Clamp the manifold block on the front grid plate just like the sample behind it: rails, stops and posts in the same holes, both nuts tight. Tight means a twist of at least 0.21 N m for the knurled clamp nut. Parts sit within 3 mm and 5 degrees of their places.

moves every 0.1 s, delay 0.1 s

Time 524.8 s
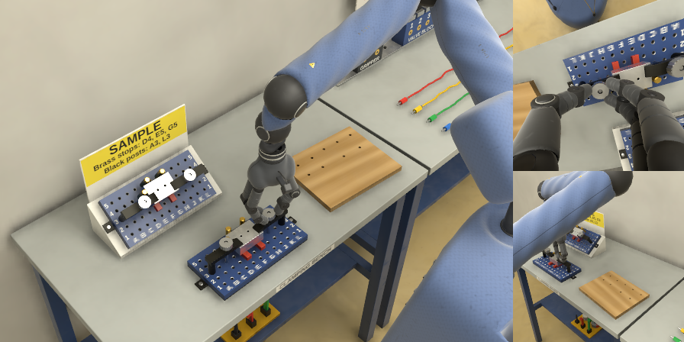C544 R509799524500600500404500471021t500478676i515521678m485521678e593678583

R500499499500524500500t500501500i500499500m500499500e501499500
R500498499500501500500t500499500i500501500m500502500e500490495
R500497499501475500500t500498500i500502500m500503500e501487494
R500497500501458500500t500497500i500503500m500504500
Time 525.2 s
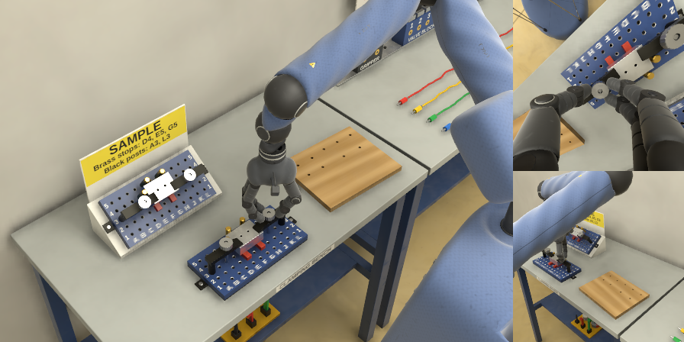C544 R509799524500600500400500493024t500476677i515523679m485522678e593678583

R500497500500451500500t500496500i500504500m500505500e502490495
R499498499500450500500t500496500i500504499m500504500
R499498499500450500500i500502499e500490494
R499499498500451500500m500501500
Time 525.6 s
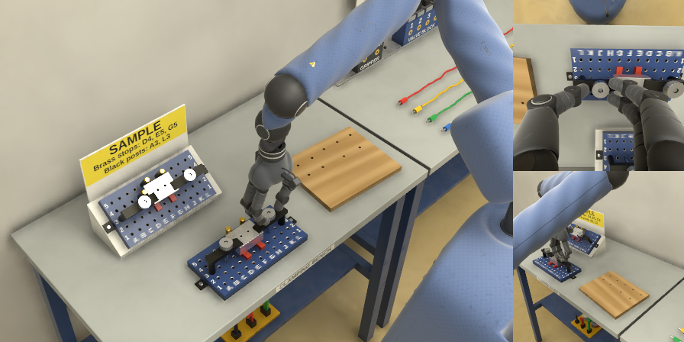C544 R509798524500600500430500429033t500472677i515527678m485527678e594673580

R499499498500451501500e500490494
R499499499501450501500
R499499499501450500500
R499499498500450500500e499491493
